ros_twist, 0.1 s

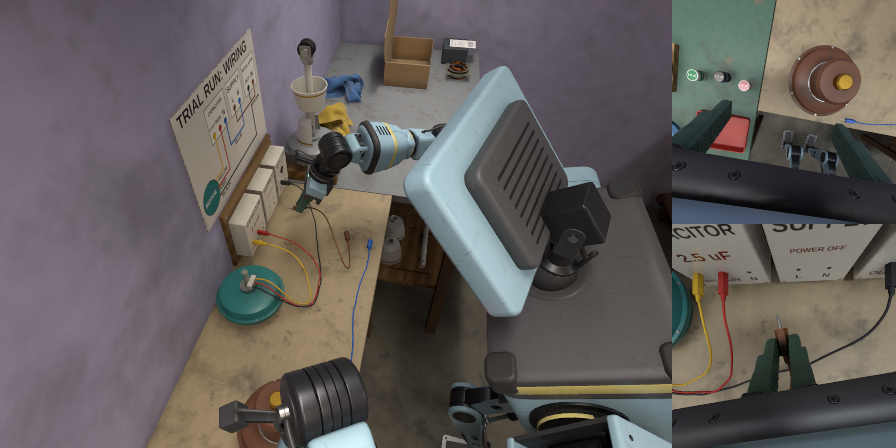R 639 -352 112, 46 9 -88, 21 -98 0, 13. L 454 295 298, 25 0 -97, -1 -100 -1, 110. Base. Camera 346 452 922, 16 -67 -72, -98 -22 -2

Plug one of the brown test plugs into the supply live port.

right_twist: {linear: {x: 0.114, y: -0.041, z: -0.056}, angular: {x: -0.02, y: -0.08, z: -0.42}}
right_gripper: {position: 0.000}
left_twist: {linear: {x: 0.000, y: 0.000, z: 0.000}, angular: {x: 0.00, y: 0.00, z: 0.00}}
left_gripper: {position: 0.110}
cmd_vel: {linear: {x: 0.000, y: 0.000}, angular: {z: 0.00}}
